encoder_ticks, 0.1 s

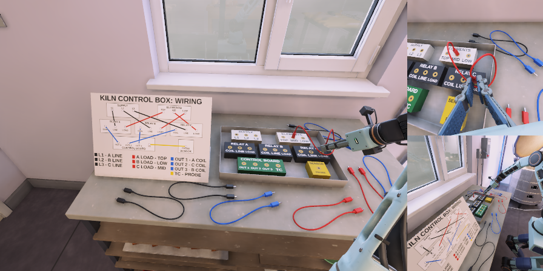R joints 42 36 2 91 48 46 -98, 597 -280 78, 56 25 -79, 42 -91 1, 11. Torso joints 241. Base. Camera 5 142 588, 77 6 -63, 8 -100 0
2520,2461,2066,3086,2599,2566,931,11,241,0,0,2048

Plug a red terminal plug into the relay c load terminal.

2522,2465,2069,3088,2602,2562,926,0,241,0,0,2048
